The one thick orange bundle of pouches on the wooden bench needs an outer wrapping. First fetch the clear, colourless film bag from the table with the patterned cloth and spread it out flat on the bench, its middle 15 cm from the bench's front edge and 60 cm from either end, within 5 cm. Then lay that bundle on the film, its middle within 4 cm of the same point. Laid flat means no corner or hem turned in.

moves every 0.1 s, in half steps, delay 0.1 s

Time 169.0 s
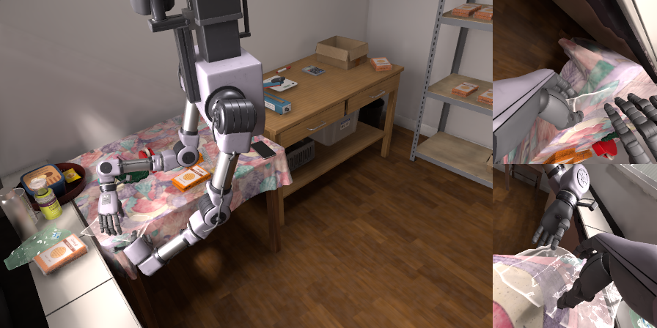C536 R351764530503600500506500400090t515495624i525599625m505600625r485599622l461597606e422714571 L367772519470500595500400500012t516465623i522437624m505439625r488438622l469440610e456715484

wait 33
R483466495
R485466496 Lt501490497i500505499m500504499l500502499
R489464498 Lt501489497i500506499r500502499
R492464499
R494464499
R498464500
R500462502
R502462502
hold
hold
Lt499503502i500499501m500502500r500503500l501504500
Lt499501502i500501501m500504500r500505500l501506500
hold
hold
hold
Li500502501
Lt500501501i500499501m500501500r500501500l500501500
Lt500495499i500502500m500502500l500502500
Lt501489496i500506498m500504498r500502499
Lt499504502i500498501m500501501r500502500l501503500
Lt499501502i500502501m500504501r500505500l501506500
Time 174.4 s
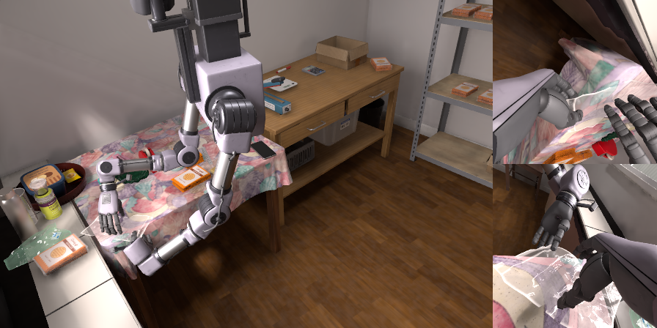C536 R351763530503600501506501400090t514495624i525599625m505600625r485599622l461597606e422714571 L367772519470500595500400500010t516464623i522438625m505440625r488439622l469440610e456715484

hold
hold
hold
Lt499500502m500505500
Ll501506500
Ll501507500
hold
Li500503500r500505500
R500464500
hold
Lm500505500r500506500
Lt499500500i500501500m500501499r500501500l500503499
Lt500494498i500504499m500503499r500502499
Lt499501501i500501500m500503500r500504500l501505499
Lt499499501i500503500m500505500r501506500l501507499
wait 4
Lt500499500i500501500m500502499r500501499l500502499
Lt500493498i500504499m500503499r500502499l500503499
Lt501487496i499507498m500505498r500503499
Lt500503501i500500501m500502500l501503499
Lt500499501i500503500m500505500r501506500l501507499
hold
hold
hold
Lm500506500
Lt500503501i500499501m500501500r500501499l500502500
Lt500496499i500503499m500503499r500502499
Lt501490497i500506498m500504498r500503499l500502499
Lt501486495i499508497m500505497l500503499
hold
Li499508498m500505498
hold
hold
hold
Lm500505498
Lt500501502i500501501m500503500r500504500l501504500
Lt500500502i500503501m500505500r501506500l501506500
hold
hold
Lt500499501
hold
L502498502i500501500m500502499r500502499l500502499
Lt501493498i500504499m500503499r500503499
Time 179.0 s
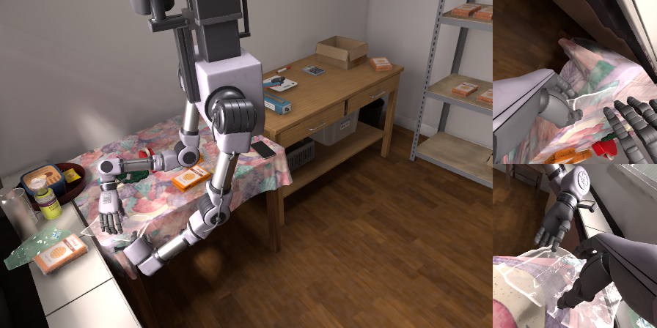C536 R351763530503600501507500400090t514495624i525599625m505600625r485599622l461597606e423714571 L367773519470500595500400500005t515461623i522440625m505442625r488440622l470443610e456715484

Lt501487496i499508498m500505498l500503499
Lt501487495
hold
hold
hold
R496466499
R494466499 Lr500503499
R494464499
R492464501
hold
R490462502 Lm500505498
hold
hold
hold
hold
Lt501488496
hold
hold
hold
hold
hold
hold
hold
hold
hold
Ll500501500
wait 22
Ll500502500
hold
hold
hold
hold
hold
hold
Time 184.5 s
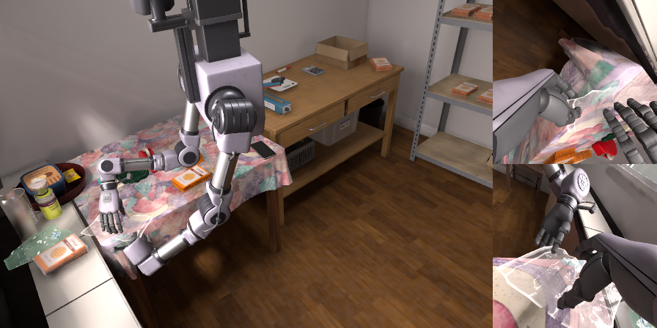C536 R352762530504600500507500400090t514495624i525599625m505600625r485599622l461597606e423714572 L367772519470500595500400500000t516457622i521442624m505443625r488441622l470443610e456715484

hold
Li500506498
R486466500
hold
hold
hold
hold
hold
hold
hold
hold
R486464500
R488464500
hold
Lm500504498
R488462502
R490462502
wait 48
Ll500502499
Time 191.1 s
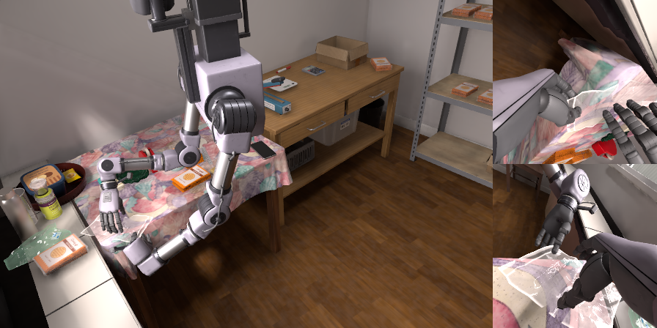C536 R352762531504600500506500400090t514495624i525599625m505600625r484600622l461597606e424715572 L367772519470500595500400500000t516457622i521442624m505444625r488442621l470444609e456715484

hold
hold
hold
hold
hold
R488464500
hold
hold
R490462500
hold
R490462502
hold
hold
hold
hold
hold
hold
hold
hold
hold
hold
hold
hold
hold
hold
hold
Lt501491497
hold
hold
hold
hold
hold
hold
hold
hold
hold
hold
hold
hold
hold
hold
hold
hold
hold
hold
Lm500505499
hold
Ll500501500
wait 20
L505500503
hold
hold
R488460502 L510496498
R486458502 L513490494
R484454503 L516484489
R484450503 L519478482
R482448503 L523474478
R482444503 L528468473
R480442503 L531462468
R478438504 L534458464
L534456462
R505502503500500500500 L505502503
Lm500505498
hold
hold
hold
R503498504 L508498499
R500492502 L510496496
R500488502 L513492494
R498482502 L516488489
R496478503 L518484487
R494472503 L521482482
R492468503 L523478480
R490464504 L525476478
R489462504 L526474475
hold
hold
hold
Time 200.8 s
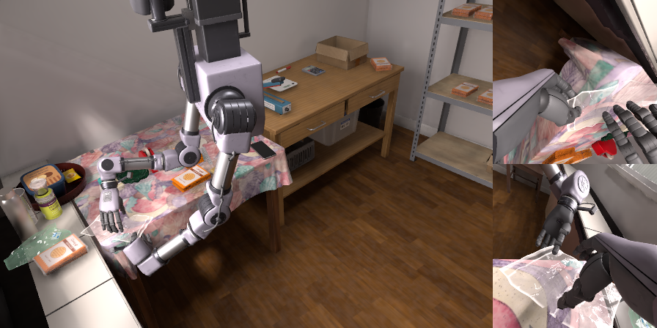C536 R353761531505600500506500400090t514495624i525599625m505600625r484600622l461597606e424715572 L367772519470499595500400499000t516457622i521442624m505443625r488442621l470444609e456715484

hold
hold
hold
hold
hold
hold
hold
hold
hold
hold
Li499507498
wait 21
R484466503
hold
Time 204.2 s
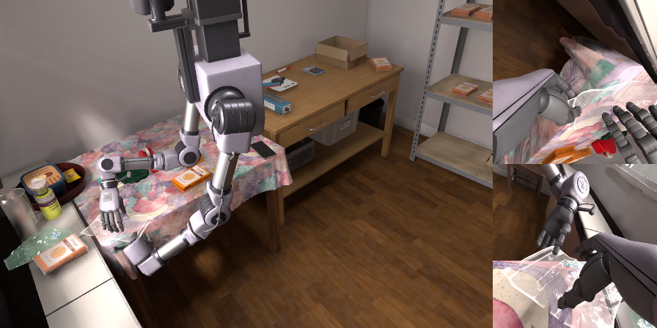C536 R353761531506600501506500400090t514495624i525599625m505600625r484600622l461597606e424715572 L367772519470499595498400498000t516456622i521441625m505443625r488442621l470444609e456715484

hold
hold
hold
Lm500506498
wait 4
L518480477
hold
Lt501491496i499508497r500501500l500501500
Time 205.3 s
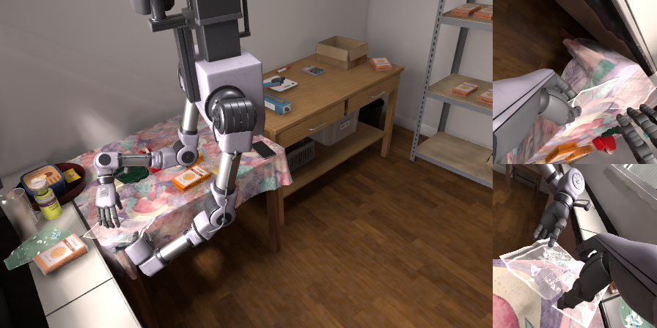C536 R350755531503600500507500400090t515494624i525599625m505600625r484600622l461597606e421713572 L371769515470500595499400499000t516456622i521441625m505444626r488443621l470445609e461715482

hold
hold
hold
hold
hold
R510512496
R512514498
R516514497
hold
hold
R516492499t500502500i500498500m500498500r500498500l500499501
R516466501t500506500i499494500m500495500r500495500l501496502 L493498505
R511432516 L493490505
R502398536500502498500 L492478503
R492364562500506500500 L492460503
R481332592500508500500m500494500 L492438501
R470298623500510502500t500502500i500499500m500499500r500499500l500499500 L490410500
R500500500500500500500t500507501i500496500m500498500 L500500500500500500500 B500500500
Rt500511502i500494501m500496501r500498500
Rt500513502i500493501
hold
hold
Rt501518502i499490501m500495500r500497500
Rt500504500i500496500m500496500l501498501
Rt500505500i499495500m500494500r500495500l501496502
hold
hold
hold
hold
Rt500505501i500497500m500498500r500499500l500499500
Rt500512502i500494501m500496500r500498500
R498498500t501519502i499490502m500494501r500497501 L500498500
R496494501t501520502 L502494498
R494488503 L503490493
R492484503 L507486491
R490478504 L508482488
R489474506 L510478486
R487468506 L513474483
R485464507 L515468479
R483460507 L517466479
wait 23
Ri499490501
hold
hold
hold
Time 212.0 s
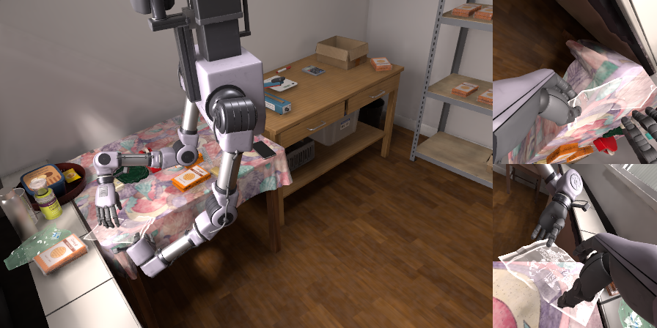C536 R351755531504600500506500400086t514497625i525597626m505599625r485599622l461597606e421713572 L371769515470499595499400499000t516456622i521441625m505444626r488443621l470445609e461715483

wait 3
Rl500499501
hold
Rt501518501
hold
Rt501500500i500499500m500497500r500498500l500498501
Rt501502500i500496500m500495500r500495500l501496502
hold
hold
Rt501502499m500495500
R477464508 Lt500492497
R477464508t501500500i500499500m500499500r500499500l500499500
R479464508t501507500i500496500m500497500
Rt501499500i500499500r500498500l500498501 L512468478r500502499
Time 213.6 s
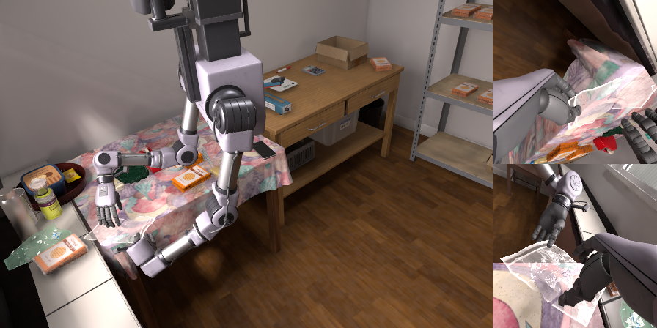C536 R351754531506600500507500400082t514499625i525595626m505598625r485598622l461596606e421713572 L372769515469499595497400498000t517455621i522441625m505444625r488443621l470445609e461715483

R479464508t501502500i500497500m500495500r500495500l501496502
Rt501502499
R479462508
Rt501502500i500499500m500499500 L513468480
Rt501509501i500495501m500497500
R479464508t501499499i500499499r500498500l500498501
Rt501498500i500501500m500499500r500496500l501496502
Rt501505500i500497500m500498500
Rt501512501i500494501m500496500
Rt501517501i499491501m500494500
Rt501497499i500501499m500499500r500499500l500499500 Lm500505498
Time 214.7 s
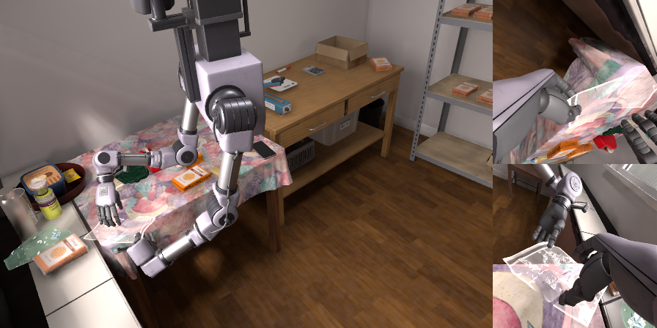C536 R352754531507600501507500400080t514500625i525594626m505597625r485597622l462595607e421713572 L372768515469499595496400497000t517454621i522440625m505444625r488443621l470445610e462716483

Rt501500499i500499499m500496500r500497500l501497501 Lr500501500
Ri500504499 Ll500501500
Rr500498500l501498501
Lr500501500l500501500
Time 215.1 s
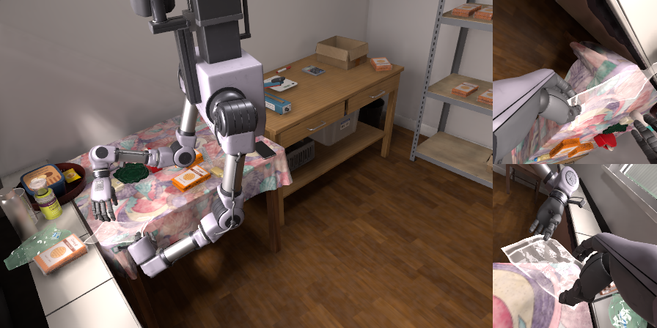C536 R348748532503600500507500400077t515501624i525593625m505594625r485594622l462593608e418714572 L374764512469500595499400499000t517454621i521441625m505445625r488444621l470446609e466718482

Ri500499500 Ll500501500
Rl500501500
Lr500501500l500501500
Ll500501500
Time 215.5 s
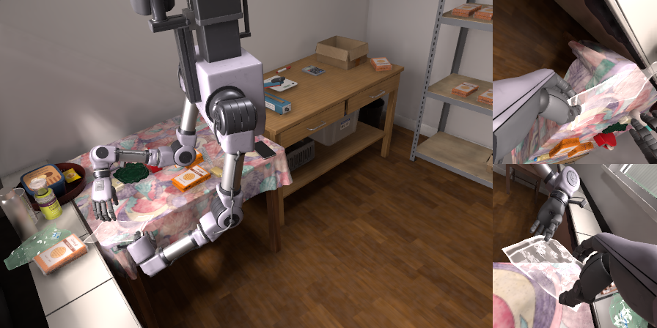C536 R349748532503600500507500400077t515501624i525592625m505593625r485593622l462592608e419713572 L374763512470500595499400499000t517454621i521441625m505445625r488445621l471447609e465717482

hold
Lr500501500
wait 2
Lr500501500
R500506500
hold
Lr500501500
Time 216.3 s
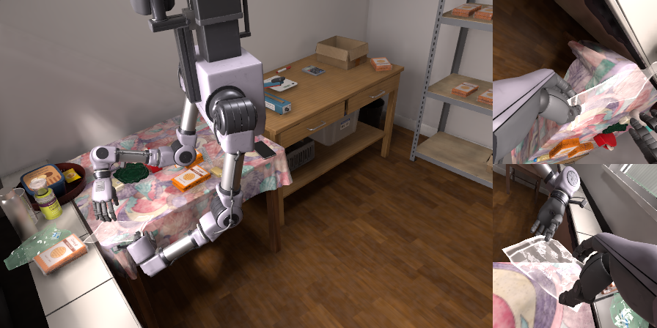C536 R349749532503600500507500400077t515501624i525592625m505593625r485593622l462592608e419713572 L374764513470500595500400499000t517454621i521441625m505445625r489447621l471448609e465717482

hold
hold
Lr500501500
hold
hold
Lr500501500
hold
hold
Lr500501500
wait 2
Lr500501500
hold
R498500500 L498502498
R496496499
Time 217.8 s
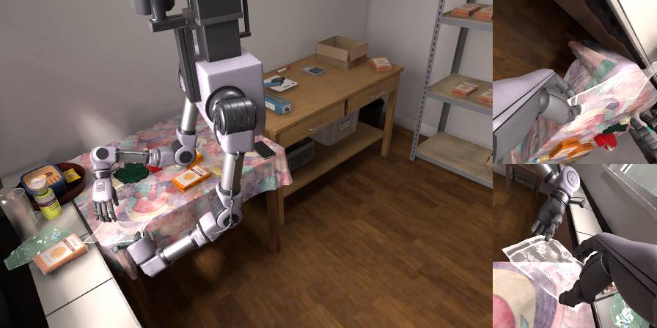C536 R349749532503600500507500400077t515501624i525592625m505593625r485593622l462592608e419713572 L373764512470500595500400499000t517454621i521441625m505445625r489450621l471448609e465717482

R494494499 L498504498
L498504498
hold
hold
